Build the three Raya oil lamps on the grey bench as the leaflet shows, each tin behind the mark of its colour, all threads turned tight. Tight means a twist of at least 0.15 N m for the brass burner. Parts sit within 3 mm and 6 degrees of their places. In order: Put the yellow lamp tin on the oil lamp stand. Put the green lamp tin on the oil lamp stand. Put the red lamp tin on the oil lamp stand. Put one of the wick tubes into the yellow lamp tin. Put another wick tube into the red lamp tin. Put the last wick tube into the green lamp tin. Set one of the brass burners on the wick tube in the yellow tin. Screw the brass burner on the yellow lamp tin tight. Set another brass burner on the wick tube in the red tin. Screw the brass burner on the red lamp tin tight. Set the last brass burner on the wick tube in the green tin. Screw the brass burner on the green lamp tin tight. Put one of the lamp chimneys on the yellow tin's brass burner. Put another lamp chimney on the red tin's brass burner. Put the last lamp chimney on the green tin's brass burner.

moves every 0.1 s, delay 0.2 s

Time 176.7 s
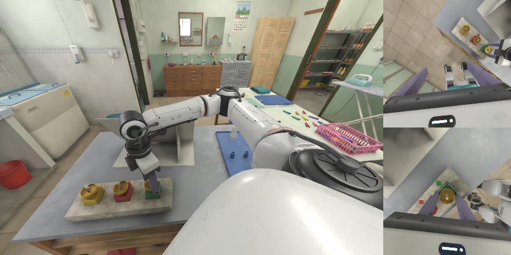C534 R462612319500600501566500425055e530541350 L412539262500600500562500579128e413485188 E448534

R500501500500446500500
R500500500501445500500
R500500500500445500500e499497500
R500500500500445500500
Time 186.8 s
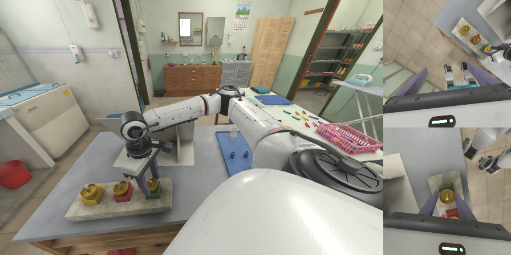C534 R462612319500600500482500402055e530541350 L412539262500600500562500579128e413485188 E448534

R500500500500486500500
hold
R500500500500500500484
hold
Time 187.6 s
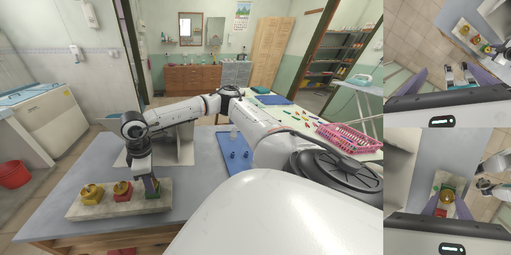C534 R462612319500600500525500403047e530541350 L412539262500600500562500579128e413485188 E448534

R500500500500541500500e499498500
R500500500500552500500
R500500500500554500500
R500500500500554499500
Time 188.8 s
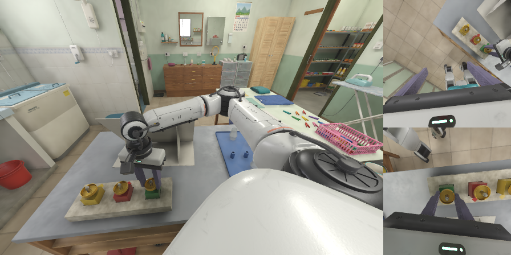C534 R462612319499600500403499525047e531541350 L412539262500600500562500579128e413485188 E448534

R501500500500555499500
R501500500499555499500
R501500500499555499500
R501501499500555499500
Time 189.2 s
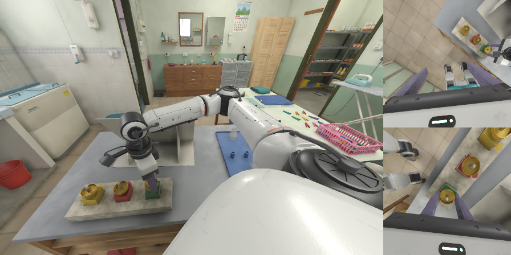C534 R462613319500600500453500588047e530541350 L412539262500600500562500579128e413485188 E448534

R501501499500555500500e500499500
R501501499500554500500
R501501499499554500500
R501501499499555499500
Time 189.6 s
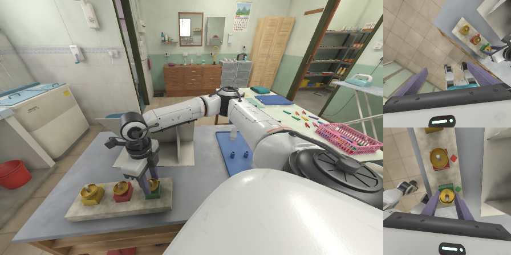C534 R462613319500600501533500594047e530542350 L412539262500600500562500579128e413485188 E448534

R501501500500555499500
R501501499500555500500e500499500
R501501500500555500500
R500501500500555500500
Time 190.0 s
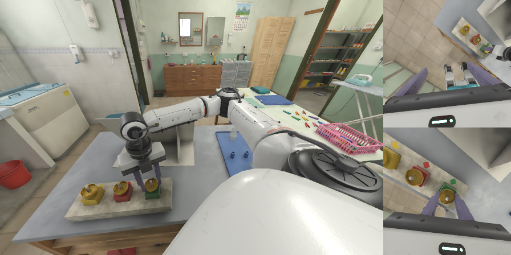C534 R462613319500600500592500539047e530542350 L412539262500600500562500579128e413485188 E448534

R500501500500555499500
R500501500500554500500e500500500
R500501500500553500500
R500500500500536500500
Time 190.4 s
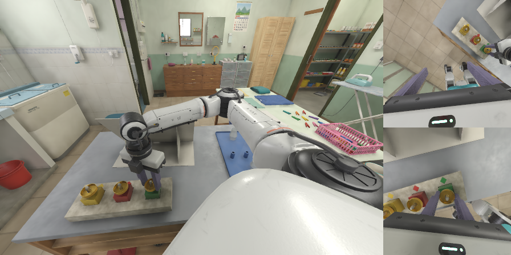C534 R462613319500600500591500458047e530543350 L412539262500600500562500579128e413485188 E448534

R500500500500514500500
R500500500500503500500
hold
R500500500500500500510
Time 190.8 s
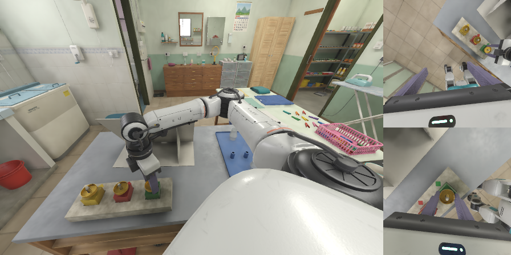C534 R462613319500600500566500424047e530543350 L412540262500600500562500579128e413485187 E448534

R500500500500500500508
hold
hold
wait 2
R499500500500498500500
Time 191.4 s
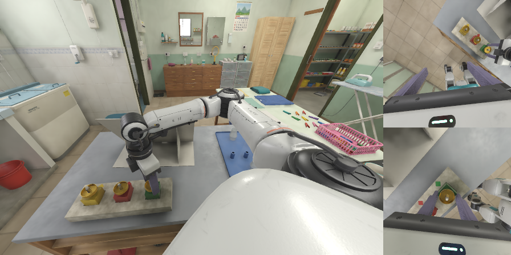C534 R462613319500600500565500424057e530543350 L412539262500600500562500579128e413485187 E448534

R499500500500481500500
R500500500500460500500
R500500500500448500500e499497500
R500500500500445500500
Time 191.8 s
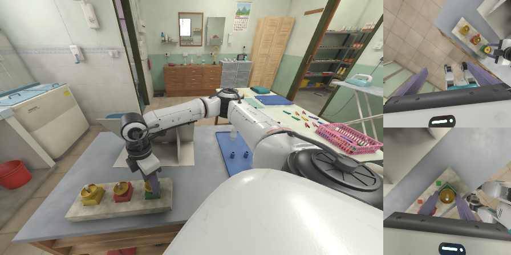C534 R462613319500600500574500432055e530543350 L412539262500600500562500579128e413485187 E448534

R500500500500445500500
R501500500500445500500
R500500500500445500500
R500500500500446500500e502497501
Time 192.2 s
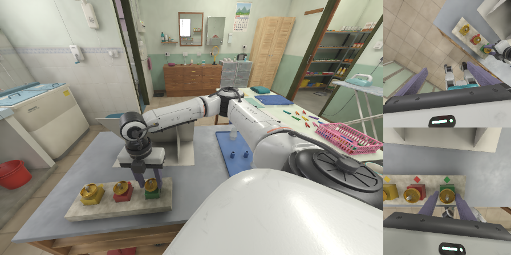C534 R462613319500600500600500507055e530542350 L412539262500600500562500579128e413485188 E448534

R500500500500446500500
R500500500500445500500
R500500500499445500500
R500500500499445500500e500497500
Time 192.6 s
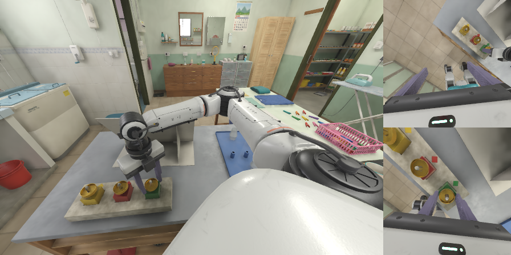C534 R462613319500600500563499578055e530541350 L412539262500600500562500579128e413485188 E448534

R500500500500446500500
R500500500500446501500
R500500500500445501500
R500500500500445500500
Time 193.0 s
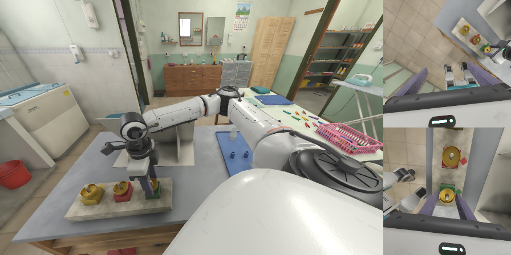C534 R462613319500600500485500599055e530541350 L412539262500600500562500579128e413485188 E448534

R500500500500445500500
R499500500500445500500e499497500
R500500500500446500500
R500500500500446500500
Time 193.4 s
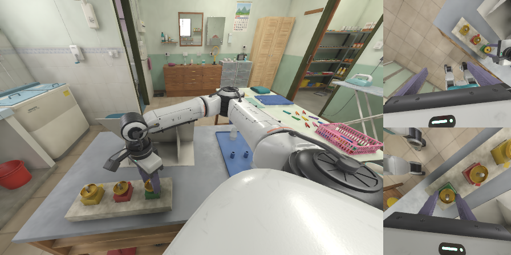C534 R462613319500600500416500555055e530542350 L412539262500600500562500579128e413485188 E448534

R500500500500445500500
R500500500500445500500
R500500500500445500500e499497500
R500500500500445500500
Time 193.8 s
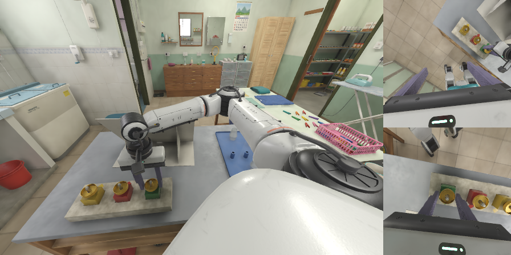C534 R462613319500600500403500475055e530541350 L412539262500600500562500579128e413485188 E448534

R500500500500446500500
R500500500500446500500
R500500501500445500500
R500500500501446500500
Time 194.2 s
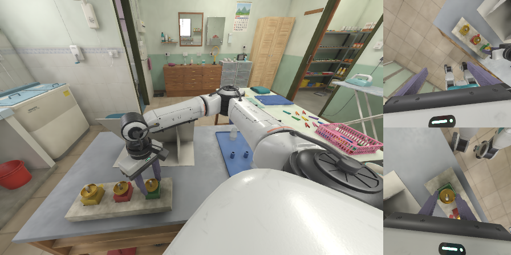C534 R462613319500600500453500412055e530541350 L412539262500600500562500579128e413485188 E448534

R500500500501464500500e499496500 Le500501500
R500500500500486500500
hold
R500500500500500500484
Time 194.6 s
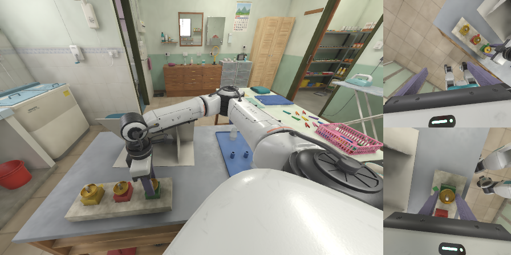C534 R462613319500600500523500403055e530541350 L412539262500600500562500579128e413485187 E448534

hold
hold
hold
hold
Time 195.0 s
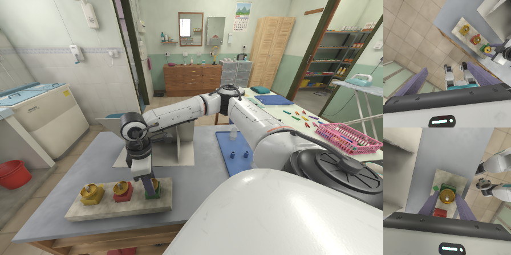C534 R462613319500600500525500403054e530540350 L412539262500600500562500579128e413485188 E448534

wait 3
R500500500500523500500
R500500500500545500500
R501500500500552500500
R501500500500552500500
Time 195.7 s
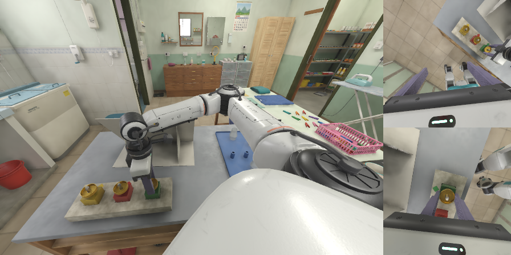C534 R462613319500600500511500401047e530540350 L412539262500600500562500579128e413485188 E448534

R501500500500553500500e500499500
R501500500499553499500
R500500500499552499500
R500500500500552500500
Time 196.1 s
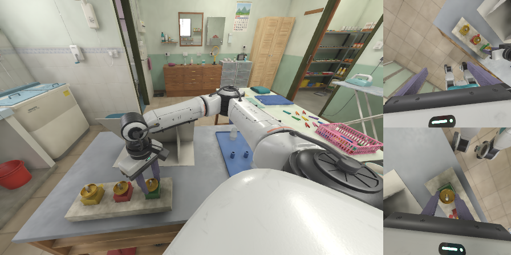C534 R462613319499600500437500422047e530541350 L412539262500600500562500579128e413485188 E448534

R500500500501553500500
R501500500500553500500e500499500
R500500500500553500500
R500500500500553500500
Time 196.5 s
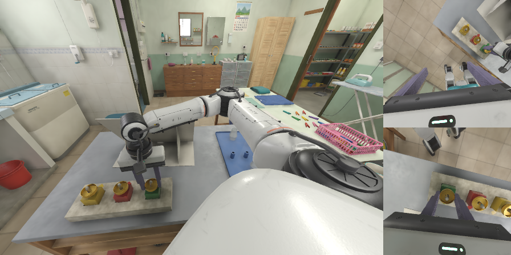C534 R462613319500600500400500491047e530542350 L412539262500600500562500579128e413485188 E448534

R500500500500553500500
R501500500500552500500e500498500
R501500500500552500500
R500500500500553500500
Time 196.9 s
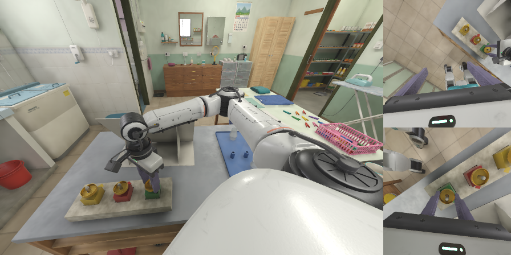C534 R462613319500600500424500565047e530542350 L412539262500600500562500579128e413485188 E448534

R500500500500553499500
R500500500500553499500
R501500500500553500500e500498500
R501500500500552500500
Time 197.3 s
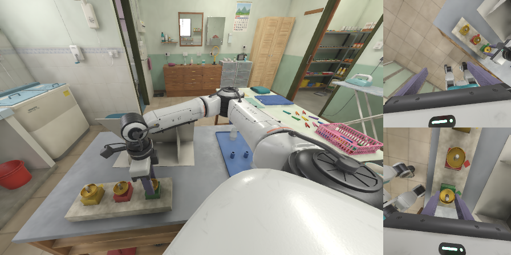C534 R462613319500600500494500600047e530542350 L412539262500600500562500579128e413485187 E448534

R500500500500552500500
R500500500500551499500
R500500500500540500500
R501500500500528500500
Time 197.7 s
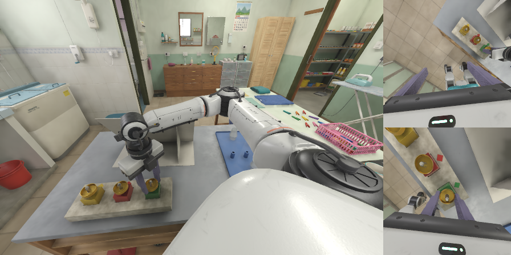C534 R462613319500600500567500574047e530542350 L412539261500600500562500579128e413485188 E448534

R501500500500523500500
R501500500500521499500
R501500500500514499500
hold
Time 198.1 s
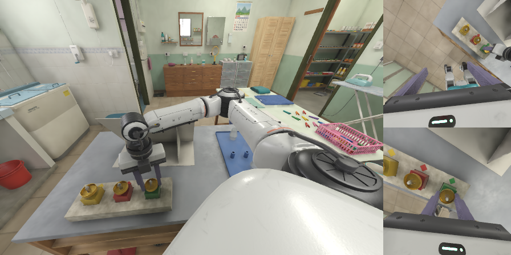C534 R462613319499600500594501534047e531543350 L412539262500600500562500579128e413485188 E448534

hold
R501500501500501500516
hold
hold
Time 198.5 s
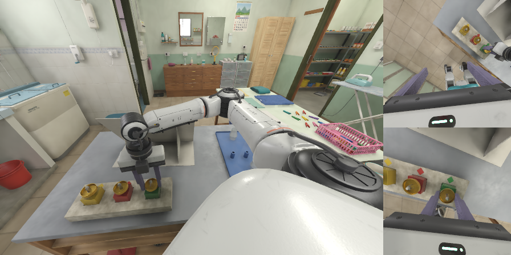C534 R462613319500600500597500523048e530543350 L412539262500600500562500579128e413485188 E448534

hold
hold
R499500500
hold
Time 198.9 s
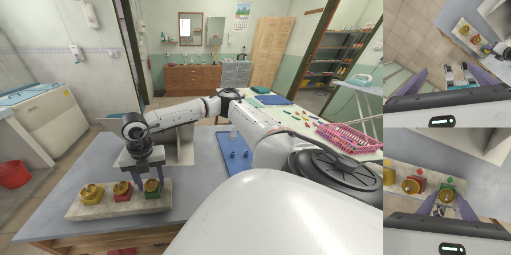C534 R462613319500600499598500522064e531543350 L412539262500600500562500579128e413485188 E448534

hold
hold
R500492500
R501482501500500500508
R509473504e509485501 Le500499500
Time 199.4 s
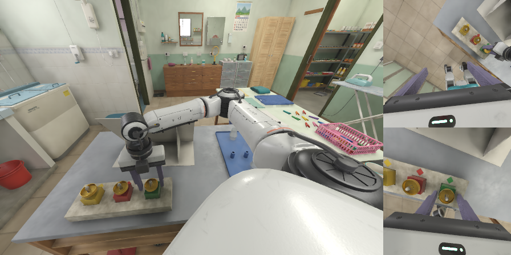C534 R462613319500600500598500522064e530543350 L412539262500600500562500579128e413485188 E448534

R519470509
R532479517
R542493523
R547499525
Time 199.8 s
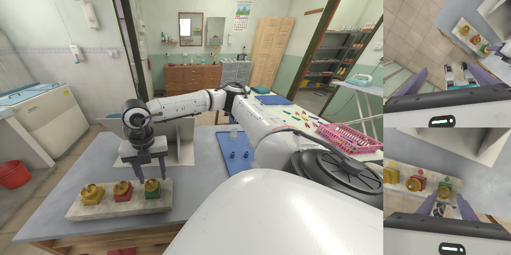C534 R466603321500600500598500522064e535538350 L412539262500600500562500579128e413485188 E448534

R547500525
R547500525
R547501525
R547501526
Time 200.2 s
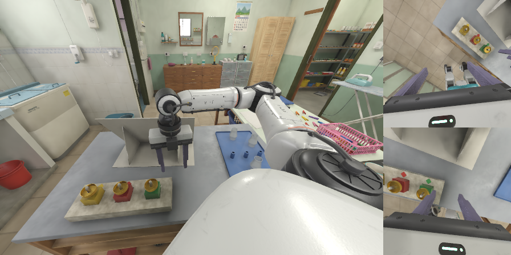C534 R485601332499600500598501522072e559539348 L412539262500600500562500579128e413485187 E448534

R546501528
R544500530
R543500532
R542500533
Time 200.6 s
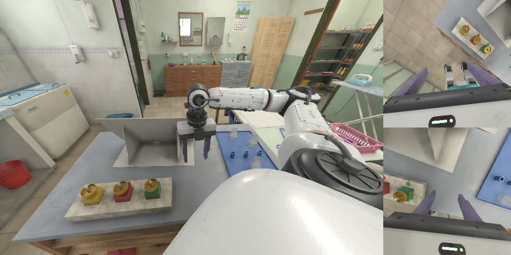C534 R506601343499600499598501522072e581540339 L412539262500600500562500579128e413485188 E448534

R541500535501500499500e522502482
R539500537e516503486
R537501538e511502490
R536501540e507501494
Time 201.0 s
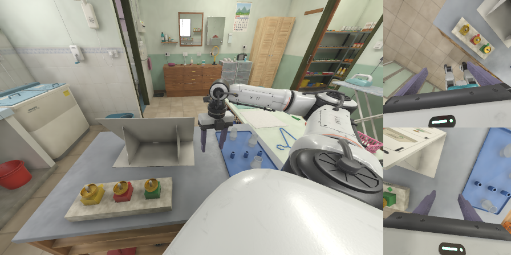C534 R524601358500600499598501522072e594540330 L412539262500600500562500579128e413485188 E448534

R534500541e503500498
R533500543e499500502
R531500544e494499507
R530500545e490499510
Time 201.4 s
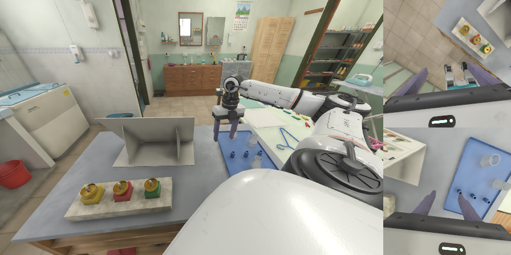C534 R540601375500600499598500522072e597540327 L412539262500600500562500579128e413485188 E448534

R529500545e486499513
R529500545
R528501545
R526506542
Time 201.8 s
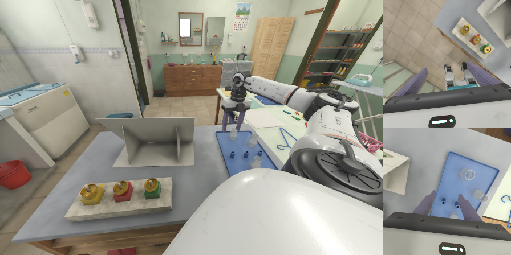C534 R554601395500600499598500522072e592540331 L412539262500600500562500579128e413485188 E448534

R522513535
R513519521
R504521508
R499514503
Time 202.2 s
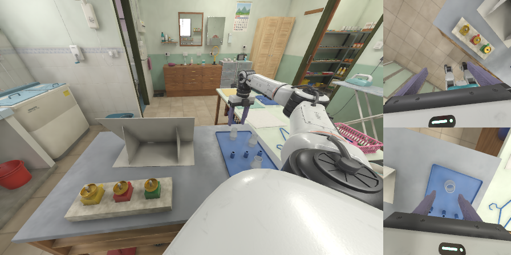C534 R566604412500600499598501522072e581540339 L412539262500600500562500579128e413485187 E448534

R498505501
hold
hold
hold
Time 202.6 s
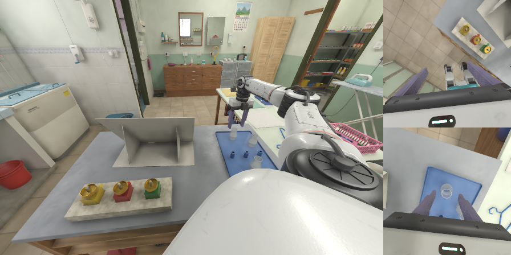C534 R567610414500600500598500522072e579541340 L412539262500600500562500579128e413485188 E448534

R500507500
R499514500
R499522500
R499527500
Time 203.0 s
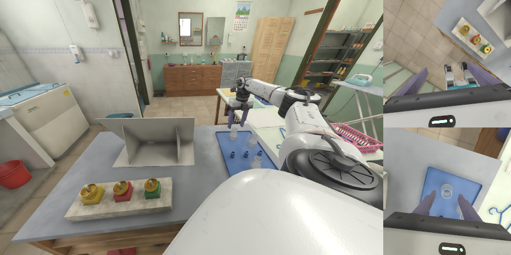C534 R567611414500600500598500522072e580541340 L412539262500600500562500579128e413485188 E448534

R499529500
R499528500
R500521500
R501512500
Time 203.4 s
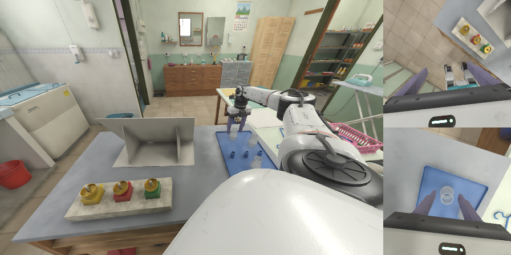C534 R567622414501600500598500522072e578543341 L412539262500600500562500579128e413485188 E448534

R500505500
hold
hold
R500500501500500500474
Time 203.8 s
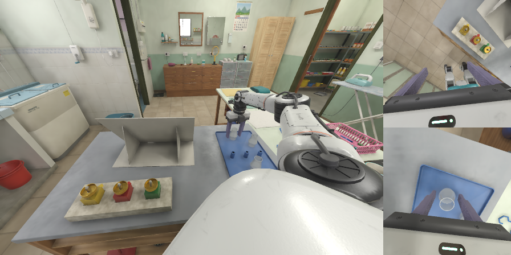C534 R567629414500600500598500522072e577544341 L412539262500600500562500579128e413485188 E448534

hold
hold
hold
hold
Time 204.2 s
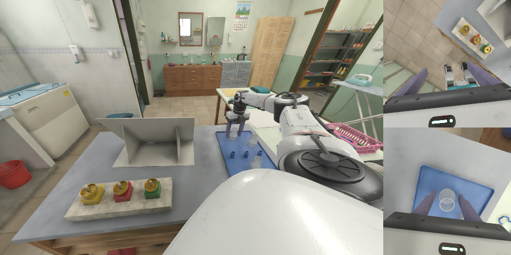C534 R567629414500600500598500522072e577545342 L412539262500600500562500579128e413485188 E448534

hold
hold
R500500500500500500494
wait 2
R500492500
R500482500
R500468499
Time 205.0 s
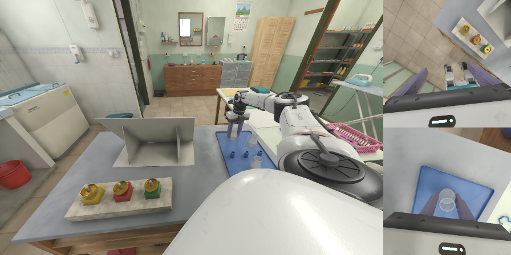C534 R567629414500600500598500522051e577545342 L412539262500600500562500579128e413485188 E448534

R500457499
R500451500
R500449500
R499447498
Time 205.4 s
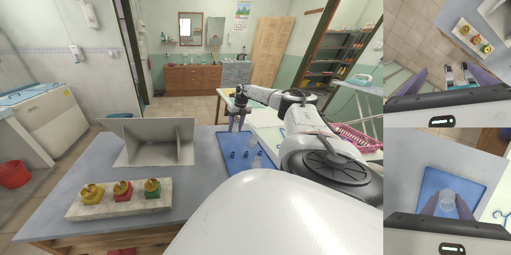C534 R566616414500600500597500522051e580542340 L412539262500600500562500579128e413485188 E448534

R496449495
R485461483
R474476471
R468489464
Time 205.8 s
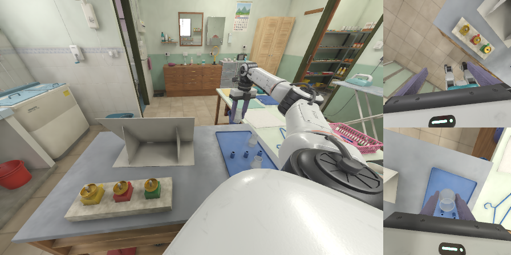C534 R566593413500600500598500522051e579539340 L412539262500600500562500579128e413485188 E448534

R465498460
R463502459
R463502458e510504492 Le500499500
R463502458
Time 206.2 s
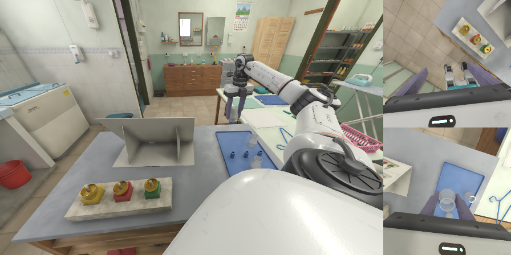C534 R553586399501600501598499522051e588539335 L412539262500600500562500579128e413485188 E448534

R463502459
R463503459
R462502459
R461502460
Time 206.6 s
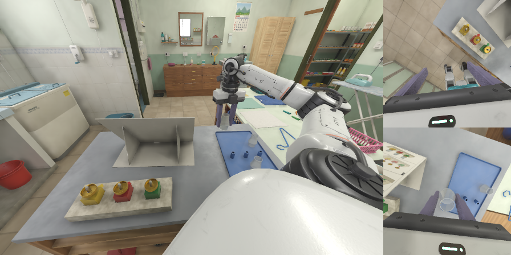C534 R537587381501600501598499522051e591540332 L412539262500600500562500579128e413485188 E448534

R460503461
R459503463
R459502465
R457502466
